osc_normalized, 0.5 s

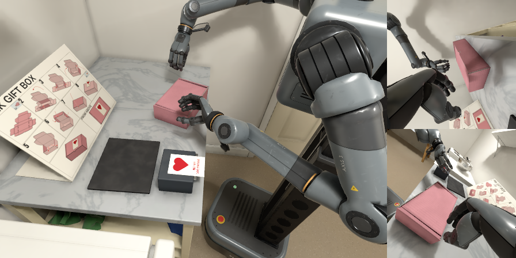R 566 -127 145, 2 1 -100, -9 100 0, 20, tips 17 29 124, 25 64 125, 6 65 125, -14 66 121. L 399 150 141, 91 20 -36, -27 95 -15, 36, tips 17 -21 124, 26 -73 125, 6 -73 125, -15 -73 121. Base. Camera 123 653 646, 29 -64 -71, -88 -47 6

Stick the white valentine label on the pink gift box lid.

[0.096, -0.238, -0.002, -0.004, -0.005, -0.107, 0.59, 0.000, 0.000, 0.000, 0.000, 0.000, 0.000, 0.000, 0.000, 0.000, 0.000, 0.000, 0.000, 0.219, -0.174, 0.006, 0.003, -0.002, -0.105, 0.26, 0.000, 0.000, 0.000, 0.000, 0.000, 0.000, 0.000, 0.000, 0.000, 0.000, 0.000, 0.000, -0.157, -0.006, 0.123]
